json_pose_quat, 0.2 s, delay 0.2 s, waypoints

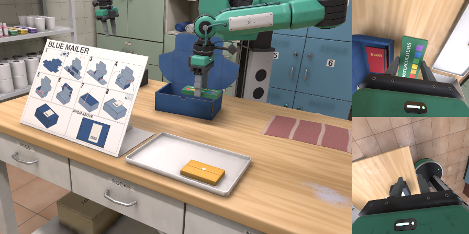R 594 -207 211, -15 -1 -99, -78 -62 12, 40. L 391 532 135, 0 1 -100, 64 77 1, 57. Base. Camera 799 1490 468, -30 -87 -39, -95 30 4
{"right": {"position": [0.594, -0.207, 0.211], "rotation": [0.038, 0.898, -0.434, -0.062], "gripper": 0.040}, "left": {"position": [0.391, 0.532, 0.135], "rotation": [0.003, -0.341, -0.940, -0.005], "gripper": 0.057}, "base": [0.000, 0.000, 0.000]}

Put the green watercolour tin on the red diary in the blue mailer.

{"right": {"position": [0.595, -0.208, 0.210], "rotation": [0.037, 0.898, -0.434, -0.063]}, "left": {"position": [0.374, 0.411, 0.125], "rotation": [0.003, -0.340, -0.940, 0.000], "gripper": 0.049}}
